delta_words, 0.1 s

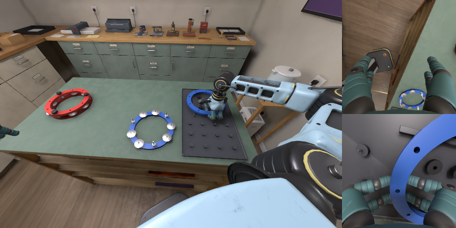R 222 492 416, 0 100 1, -14 -1 99, 19, tips 19 -17 107, 19 19 108, -19 18 108, -19 -17 108. L -477 297 114, 0 100 0, -24 0 97, 112, tips 19 66 131, 19 -66 131, -19 -66 131, -19 66 131. Base. Head -26 49. Camera 496, 0 76 65, 100 0 0

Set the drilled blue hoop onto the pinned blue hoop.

R right 1 up 19 tipaway 1 close 15t500513490i500479482m500479482r500520484 L tipaway 0
